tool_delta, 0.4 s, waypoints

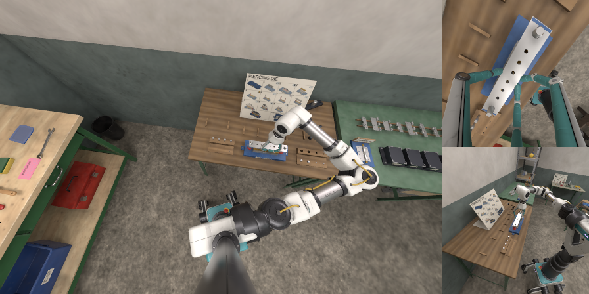R 284 845 333, 1 100 1, -15 1 -99, 34, tips 0 -38 199, 8 12 197, -11 12 196. Base. Camera 939, -1 93 37, 100 1 0

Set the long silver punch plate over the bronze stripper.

R500500505500500500486t500509498i500494499m500495499 B500500500
